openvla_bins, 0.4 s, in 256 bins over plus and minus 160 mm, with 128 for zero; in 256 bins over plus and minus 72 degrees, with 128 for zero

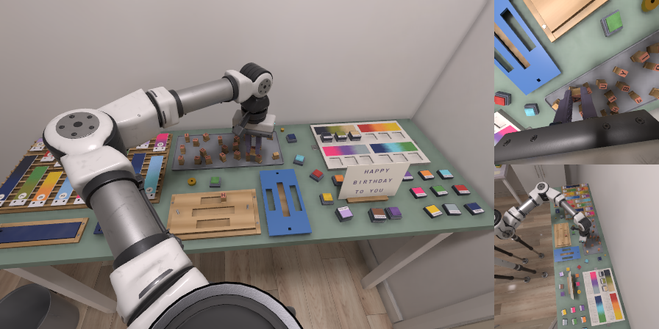R 19 -48 709, 0 67 75, -97 -19 17, 16. Base. Head -13 48. Camera 572, 0 -67 -74

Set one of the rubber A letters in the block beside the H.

79 179 83 128 176 182 21 128 128 128 128 128
